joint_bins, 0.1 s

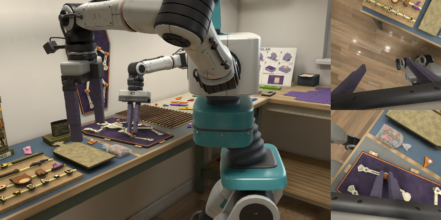R joints 75 57 -83 115 89 -71 -27, 416 -161 47, 4 34 -94, 99 -12 0, 15. L joints -13 117 27 114 119 -90 34, 360 362 237, 0 0 -100, 0 -100 0, 128. Torso joints 323. Base. Camera 31 1057 478, 19 -95 -27, -98 -18 -4

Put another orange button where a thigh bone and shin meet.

127 128 127 128 127 129 128 0 128 128 128 128 128 128 128 255 128 128 128 128
